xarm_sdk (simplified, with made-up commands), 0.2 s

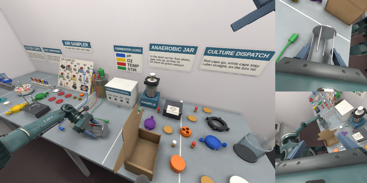R 379 -205 580, 18 77 -62, 83 -45 -32, 110. L 481 259 25, -15 -76 -63, -99 8 14, 68. Base. Head 2 34. Camera 118 4 567, 83 3 -56, 4 -100 0
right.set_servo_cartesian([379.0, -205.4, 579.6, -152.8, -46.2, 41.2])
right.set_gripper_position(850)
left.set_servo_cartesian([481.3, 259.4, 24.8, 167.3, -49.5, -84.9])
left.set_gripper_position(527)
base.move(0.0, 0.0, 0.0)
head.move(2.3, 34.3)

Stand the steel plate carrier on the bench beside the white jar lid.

left.set_servo_cartesian([481.3, 259.4, 44.8, 167.3, -49.5, -84.9])
left.set_gripper_position(479)
